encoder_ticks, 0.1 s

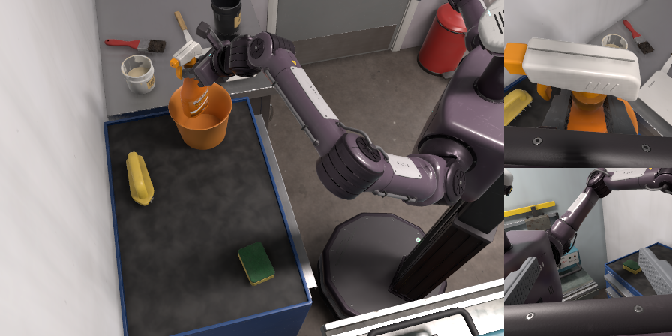R joints 64 63 -21 114 -44 68 -83, 350 -114 443, -33 94 -7, 94 33 -5, 110. L joints -37 140 50 90 -48 2 -42, 696 247 316, 78 -4 -62, -5 -100 0, 33. Torso joints 757. Camera 173 848 1143, 26 -45 -86, -86 -52 1
2772,2763,1810,3341,1551,2823,1103,110,1624,3637,2612,3069,1497,2073,1569,33,757

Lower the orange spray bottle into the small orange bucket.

2770,2764,1813,3343,1552,2823,1104,110,1602,3656,2619,3042,1549,2106,1528,15,757
